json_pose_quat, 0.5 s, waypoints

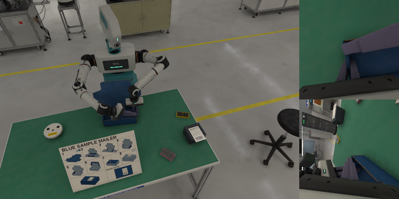R 547 112 91, -19 81 -55, 14 -54 -83, 0. L 485 120 20, 0 0 -100, 1 -100 0, 9. Base. Camera 1448 128 1182, -69 8 -72, 12 99 -1
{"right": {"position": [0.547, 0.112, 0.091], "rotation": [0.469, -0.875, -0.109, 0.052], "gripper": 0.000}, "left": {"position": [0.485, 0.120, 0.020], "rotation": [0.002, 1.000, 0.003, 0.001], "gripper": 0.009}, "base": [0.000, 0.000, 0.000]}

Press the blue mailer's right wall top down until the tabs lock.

{"right": {"position": [0.548, 0.112, 0.064], "rotation": [0.455, -0.883, -0.104, 0.054]}, "left": {"position": [0.484, 0.121, 0.012], "rotation": [-0.001, 1.000, 0.008, 0.001], "gripper": 0.007}}
